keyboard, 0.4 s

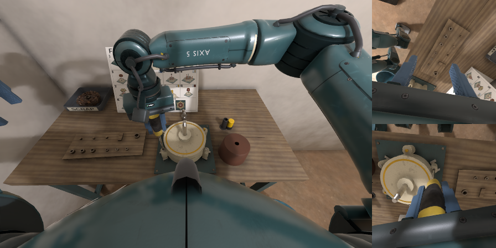R -87 307 243, 2 100 -3, -95 1 -31, 29. L -389 194 206, 0 100 1, -33 -1 94, 62. Base. Head 0 50. Camera 492, 0 77 64, 100 0 0

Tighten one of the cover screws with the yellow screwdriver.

R> w1 e10 x29
